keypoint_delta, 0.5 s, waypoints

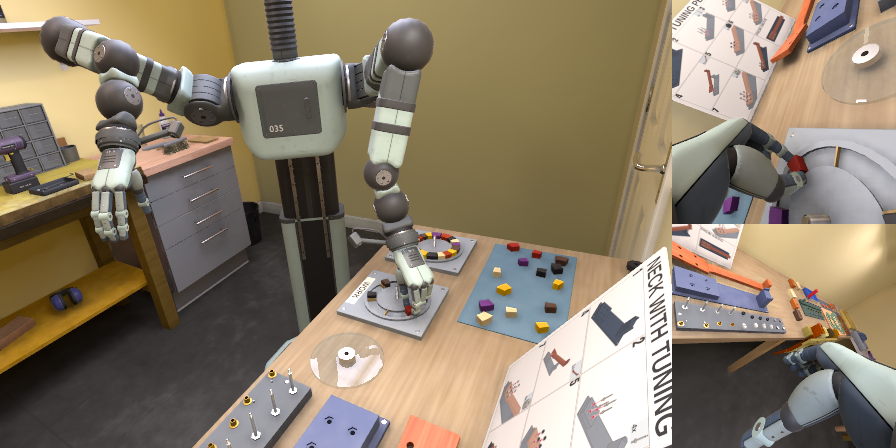R -357 254 602, 0 100 0, 1 0 -100, 81, tips 13 -10 103, 18 89 104, 3 90 105, -11 90 102. L 100 500 640, -2 100 -2, -38 1 93, 7, tips 13 -24 104, 13 -52 105, 5 -37 53, -8 -36 47. Base. Camera 526, -4 43 90, 100 9 0

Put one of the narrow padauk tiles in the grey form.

R501500500500499500500500500 L500500501496501506502501493t500506500i500493500m500500501r500501501
